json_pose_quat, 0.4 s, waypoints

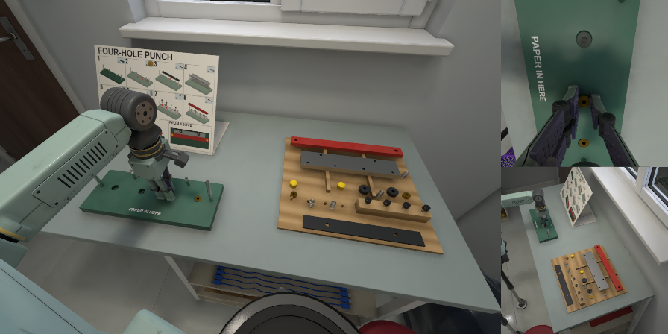R 448 385 41, 0 0 -100, 96 29 0, 15. Base. Camera 228 35 505, 62 30 -73, 43 -90 0
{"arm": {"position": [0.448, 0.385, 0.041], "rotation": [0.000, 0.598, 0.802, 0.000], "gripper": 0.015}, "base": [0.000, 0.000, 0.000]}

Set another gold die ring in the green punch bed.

{"arm": {"position": [0.448, 0.384, 0.041], "gripper": 0.031}}
